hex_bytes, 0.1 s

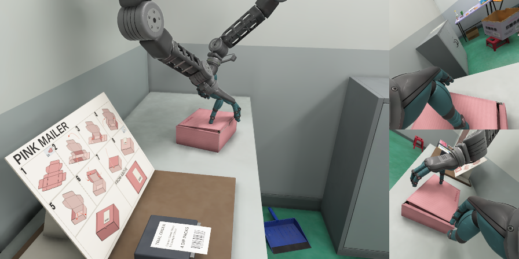R 72 418 1346, 1 100 3, -55 3 -84, 14, tips 15 32 124, 21 60 125, 4 61 125, -13 62 122. L 127 458 1144, -1 100 0, -96 -1 -29, 96, tips 16 11 123, 21 -106 124, 4 -107 125, -12 -107 121. Base. Camera 1358, 1 40 92, 100 -1 0

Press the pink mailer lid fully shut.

80780F7FF800800800DDC80080080080081A8087F380480B8008008008018027F7800800800000800800800800800800800800800800800800800800800
